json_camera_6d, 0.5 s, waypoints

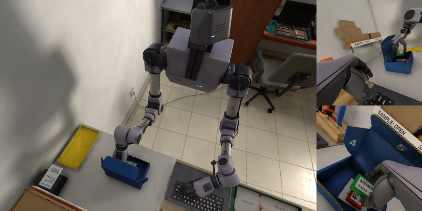R -190 336 973, -1 54 84, -19 82 -53, 41, tips 15 18 124, 23 74 125, 5 74 125, -13 74 122, -33 70 109. L 153 420 895, -55 37 75, 74 -19 64, 29, tips 15 -25 125, 22 -69 126, 5 -69 126, -13 -69 122, -33 -70 109. Base. Camera 1921, 1 -54 -84
{"right": {"position": [-0.190, 0.336, 0.973], "rotation": [0.982, 0.165, -0.091, -0.188, 0.825, -0.533], "gripper": 0.041, "thumb": [0.015, 0.018, 0.124], "index": [0.023, 0.074, 0.125], "middle": [0.005, 0.074, 0.125], "ring": [-0.013, 0.074, 0.122], "little": [-0.033, 0.070, 0.109]}, "left": {"position": [0.153, 0.420, 0.895], "rotation": [-0.378, -0.910, 0.173, 0.744, -0.188, 0.641], "gripper": 0.029, "thumb": [0.015, -0.025, 0.125], "index": [0.022, -0.069, 0.126], "middle": [0.005, -0.069, 0.126], "ring": [-0.013, -0.069, 0.122], "little": [-0.033, -0.070, 0.109]}, "base": [0.000, 0.000, 0.000]}

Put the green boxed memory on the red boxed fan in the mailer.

{"right": {"position": [-0.193, 0.362, 0.999], "rotation": [0.979, 0.179, -0.099, -0.204, 0.819, -0.536], "gripper": 0.027, "thumb": [0.016, 0.030, 0.122], "index": [0.022, 0.068, 0.124], "middle": [0.005, 0.071, 0.125], "ring": [-0.013, 0.074, 0.122], "little": [-0.033, 0.071, 0.109]}, "left": {"position": [0.153, 0.420, 0.895], "rotation": [-0.377, -0.909, 0.176, 0.747, -0.186, 0.638], "gripper": 0.029, "thumb": [0.015, -0.026, 0.124], "index": [0.023, -0.068, 0.125], "middle": [0.005, -0.068, 0.126], "ring": [-0.013, -0.069, 0.122], "little": [-0.033, -0.069, 0.109]}, "base": [0.000, 0.000, 0.000]}
